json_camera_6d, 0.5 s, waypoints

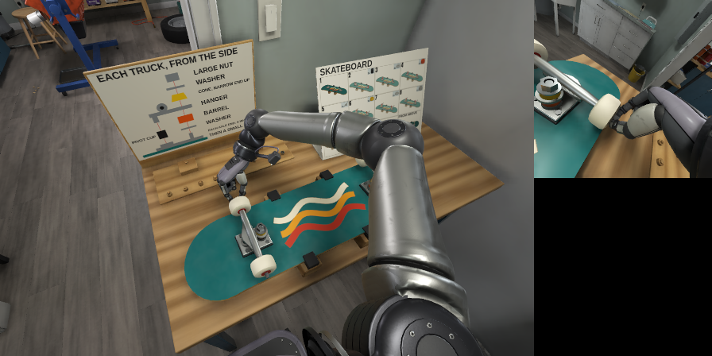R -81 54 631, 13 83 54, -92 31 -25, 2, tips 12 27 104, 13 47 105, 6 38 53, -8 35 47. Base. Head -25 52. Camera 637, 0 -62 -79
{"arm": {"position": [-0.081, 0.054, 0.631], "rotation": [0.377, 0.466, -0.800, -0.917, 0.309, -0.252], "gripper": 0.002, "thumb": [0.012, 0.027, 0.104], "index": [0.013, 0.047, 0.105], "middle": [0.006, 0.038, 0.053], "ring": [-0.008, 0.035, 0.047]}, "base": [0.000, 0.000, 0.000], "head": [-0.435, 0.906]}

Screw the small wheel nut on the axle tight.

{"arm": {"position": [-0.080, 0.054, 0.631], "rotation": [0.371, 0.472, -0.800, -0.916, 0.326, -0.233], "gripper": 0.000, "thumb": [0.014, 0.045, 0.097], "index": [0.017, 0.028, 0.097], "middle": [0.005, 0.038, 0.053], "ring": [-0.008, 0.034, 0.048]}, "base": [0.000, 0.000, 0.000], "head": [-0.435, 0.906]}
